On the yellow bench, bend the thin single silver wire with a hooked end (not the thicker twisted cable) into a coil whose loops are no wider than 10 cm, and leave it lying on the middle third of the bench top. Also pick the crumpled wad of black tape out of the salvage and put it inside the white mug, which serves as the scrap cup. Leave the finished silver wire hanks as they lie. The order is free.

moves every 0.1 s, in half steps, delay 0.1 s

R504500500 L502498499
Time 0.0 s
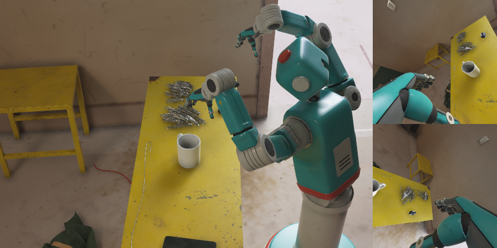C540 R540732611500600500432500574063t510492581i514569582m503570583r492570580l481569568e593725615 L503738544500600500568500426064t510508581i514431582m503430583r492430580l481431568e538740502

hold
Rr500493501l500499501
R502498499i501500500m501500500r500472496l501484505 L504500500
Ri502500500r501460481l504464497
Rm501500500r502465465l505459479
Rm501500500r502483468l504473470
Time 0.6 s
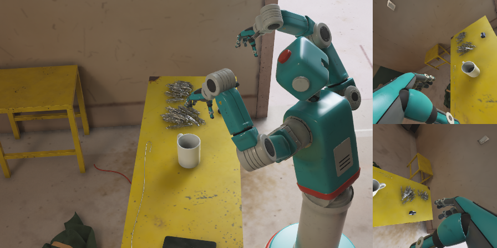C540 R540732611500600500432501574063t510492581i515569582m503570583r492544576l483552572e593725615 L504738544500600500568500426064t510508581i514431582m503430583r492430580l481431568e538740502

Rr501496481l501492475
Rl500500489
Rl500500497
R502500499498500501500r500500499l500500498
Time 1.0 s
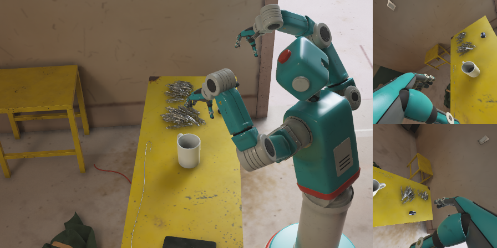C540 R540732611500600500432501574063t510492581i516569582m504570583r494526545l486526542e593725615 L504738544500600500568500426064t510508581i514431582m503430583r492430580l481431568e538740502

R498504494493498503500
R492508486482496510500
R484510477469494515500e498506512
R477510466453492518500e501508513
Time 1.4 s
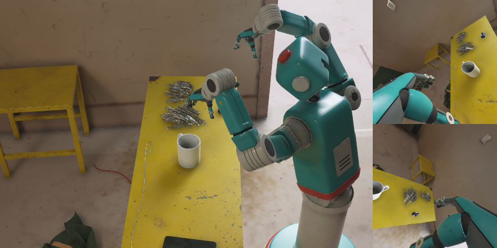C540 R538733609498600494431503573063t510492581i516569582m504570583r494526544l486526540e593726616 L504738544500600500568500426064t510508581i514431582m503430583r492430580l481431568e538740502

R472506455437494520500e499512518
R470498445419498524500e498516525
R472484438402502524500e499518529
R475464441385508520500e502522530
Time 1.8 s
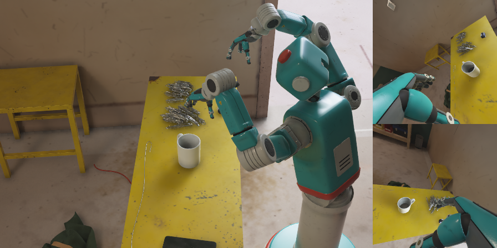C540 R532734599485586452427523564063t510492581i516569582m504570583r494526544l486526540e593728620 L504738544500600500568500426064t510508581i514431582m503430583r492430580l481431568e538740502

R479442450368514512500e501526532
R479422472354520503500e501528534
R479406507339524494500e502532536
R478402551328528484500e505534537
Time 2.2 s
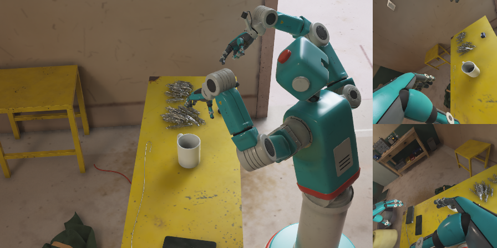C540 R526721588472514405428563530063t510492581i516569582m504570583r494526544l486526540e594732626 L504738544500600500568500426064t510508581i514431582m503430583r492430580l481431568e539740502

R473414596321530472500e507536536
R469442637315530463500e510538535
R467484668311530458500e508540534
R469534684311530454500
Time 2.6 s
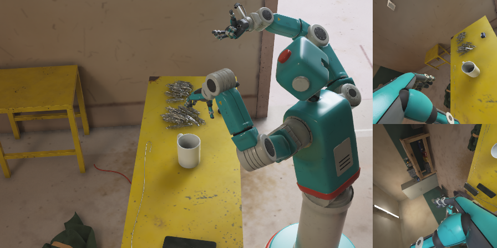C540 R519702607447424462440565453063t510492581i516569582m504570583r494526544l486526540e597739634 L504738544500600500568500426064t510508581i514431582m503430583r492430580l481431568e539740502

R479584681315532452500
R492628662322536454500
R508658631332538452500
R523674596345540453500
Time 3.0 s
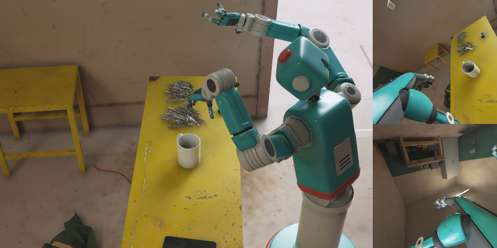C540 R513718646429470564435493424063t510492581i516569582m504570583r494526544l486526540e600747640 L504738544500600500568500426064t510508581i514431582m503430583r492430580l481431568e538740502

R539674557359540453500
R550660526376540453500
R557640502394538454500e510518509
R557614487410534458500
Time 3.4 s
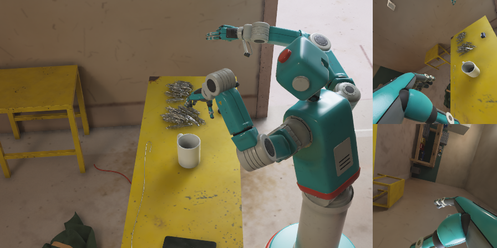C540 R520756661456565563410464475063t510492581i516569582m504570583r494526544l486526540e603754643 L504738544500600500568500426064t510508581i514431582m503430583r492430580l481431568e538740502

R552588480428528463500
R543564479446522471500
R533542482465516478500
R521522489479508487500
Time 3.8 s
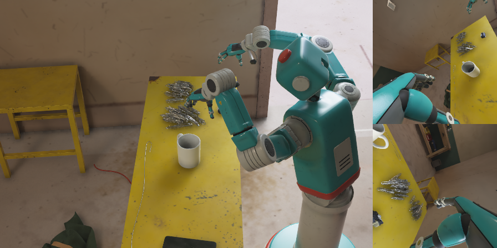C540 R531777656488597523401486510063t510492581i516569582m504570583r494526544l486526540e605757645 L504738544500600500568500426064t510508581i514431582m503430583r492430580l481431568e538740502

R511508495
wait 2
R502498499500500500500
hold
R499508498t500507501i500493501m500495500
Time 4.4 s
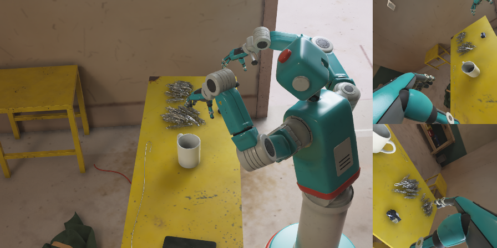C540 R534780655495599514401493514063t510492581i516569582m504570583r494526544l486526540e606758645 L504738544500600500568500426064t510508581i514431582m503430583r492430580l481431568e538740502

R494526500
R486544502i500494500m500495500
R478560505t500501500i500501500m500499500
R474568505t500511501i499496501m500494500r500500499l500500499
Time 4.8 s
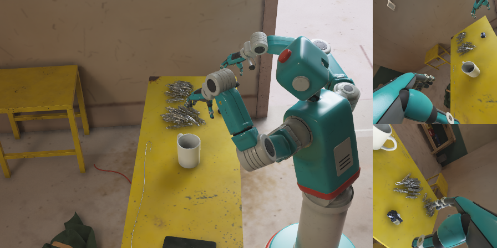C540 R531787655495599515401493514054t510499582i516562583m504565583r494526544l486526540e604760645 L504738544500600500568500426064t510508581i514431582m503430583r492430580l481431568e538740502

R474572505t500501500i500499500m500497500r500501500
R477566503t500512500i500493500m500494500r500500499
R482554503t500496499i500501499m500501500r500500501
R490534502m500501500
